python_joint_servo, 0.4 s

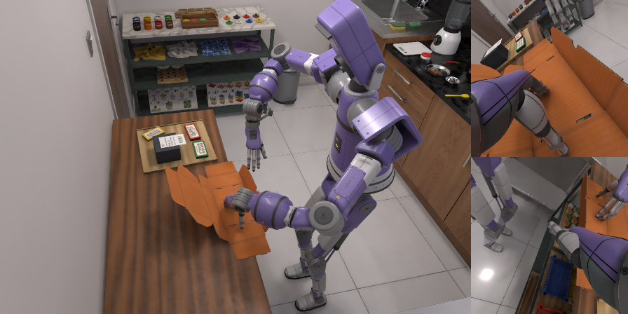R joints 72 72 -96 118 77 -50 -36, 293 -258 891, -5 -31 -95, 15 94 -31, 28, tips 56 104 74, 26 141 100, 4 153 102, -18 144 97. L joints 60 34 -72 81 84 -53 -49, 445 67 860, 0 5 -100, -12 99 4, 96, tips 15 12 123, 21 -105 125, 4 -105 125, -13 -107 122. Torso joints 527. Base. Camera 668 978 2030, -17 -72 -67, -98 20 2
right.servo_j([1.260, 1.263, -1.681, 2.051, 1.352, -0.867, -0.632])
right.gripper.move(0.028)
right.move_thumb(0.056, 0.104, 0.074)
right.move_index(0.026, 0.141, 0.100)
right.move_middle(0.004, 0.153, 0.102)
right.move_ring(-0.018, 0.144, 0.097)
left.servo_j([1.044, 0.590, -1.251, 1.412, 1.458, -0.929, -0.855])
left.gripper.move(0.096)
left.move_thumb(0.015, 0.012, 0.123)
left.move_index(0.021, -0.105, 0.125)
left.move_middle(0.004, -0.105, 0.125)
left.move_ring(-0.013, -0.107, 0.122)
torso.move(0.527)
base.move(0.000, 0.000, 0.000)

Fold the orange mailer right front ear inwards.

right.servo_j([1.348, 1.050, -1.623, 1.839, 1.434, -1.053, -0.742])
right.move_index(0.027, 0.144, 0.096)
right.move_ring(-0.018, 0.143, 0.099)
left.servo_j([1.050, 0.582, -1.265, 1.398, 1.442, -0.945, -0.843])
left.move_thumb(0.016, 0.013, 0.123)
left.move_index(0.021, -0.106, 0.124)
left.move_middle(0.004, -0.100, 0.127)
